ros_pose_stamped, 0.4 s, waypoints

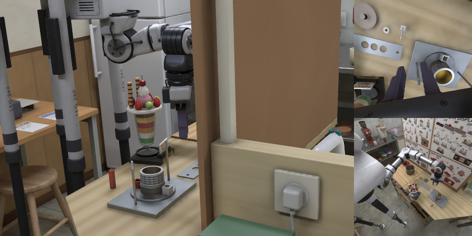R 589 -350 144, 1 -1 -100, 33 -94 1, 28. Base. Camera 1065 -1463 551, -39 87 -29, 92 39 -6
pose: {position: {x: 0.5888, y: -0.3501, z: 0.1443}, orientation: {x: 0.986, y: 0.167, z: 0.004, w: 0.004}}
gripper: {position: 0.0276}
base: {forward: 0.0000, left: 0.0000, turn_left: 0.000}

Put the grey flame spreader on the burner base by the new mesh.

pose: {position: {x: 0.6629, y: -0.2218, z: 0.0973}, orientation: {x: 0.993, y: 0.117, z: 0.001, w: -0.002}}
base: {forward: -0.0002, left: -0.0001, turn_left: 0.000}
